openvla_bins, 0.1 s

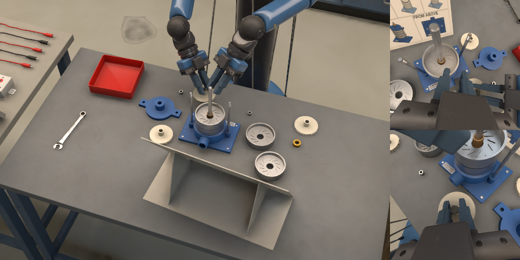R 31 -139 1816, 39 88 28, -81 47 -35, 18. L 63 -135 1705, -50 79 37, -61 -62 50, 21. Base. Camera 1426, -1 -61 -79

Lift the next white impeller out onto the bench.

128 135 136 128 127 126 0 124 131 125 127 130 129 58 128 128 128
